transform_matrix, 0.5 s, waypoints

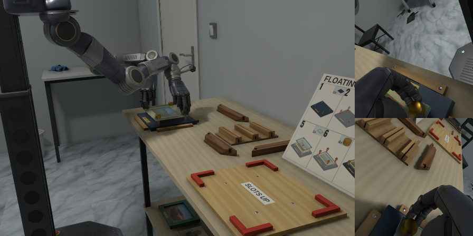R 551 -94 61, 0 0 -100, 2 -100 0, 17, tips 14 31 124, 23 63 125, 6 62 125, -10 42 56, -22 42 51. L 430 89 61, 0 0 -100, 55 84 0, 18, tips 15 -31 124, 23 -64 125, 6 -64 125, -10 -42 56, -22 -41 51. Base. Camera 46 -1469 463, 31 91 -28, 94 -34 -5
right matrix: 1.000 0.019 0.001 0.551 0.019 -1.000 -0.003 -0.094 0.001 0.003 -1.000 0.061; gripper: 0.017; thumb: 0.014 0.031 0.124; index: 0.023 0.063 0.125; middle: 0.006 0.062 0.125; ring: -0.010 0.042 0.056; little: -0.022 0.042 0.051
left matrix: -0.838 0.546 -0.002 0.430 0.546 0.838 0.001 0.089 0.003 0.000 -1.000 0.061; gripper: 0.018; thumb: 0.015 -0.031 0.124; index: 0.023 -0.064 0.125; middle: 0.006 -0.064 0.125; ring: -0.010 -0.042 0.056; little: -0.022 -0.041 0.051
base: 0.000 0.000 0.000

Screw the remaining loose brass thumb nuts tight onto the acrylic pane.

right matrix: 0.997 0.077 -0.007 0.551 0.077 -0.997 0.000 -0.093 -0.007 0.000 -1.000 0.063; gripper: 0.012; thumb: 0.014 0.030 0.124; index: 0.022 0.064 0.125; middle: 0.006 0.063 0.125; little: -0.021 0.042 0.051
left matrix: -0.869 0.495 -0.004 0.429 0.495 0.869 0.000 0.089 0.003 -0.001 -1.000 0.064; gripper: 0.005; thumb: 0.015 -0.030 0.124; index: 0.024 -0.065 0.125; middle: 0.006 -0.065 0.125; ring: -0.010 -0.043 0.056; little: -0.021 -0.041 0.051
base: 0.000 0.000 0.001
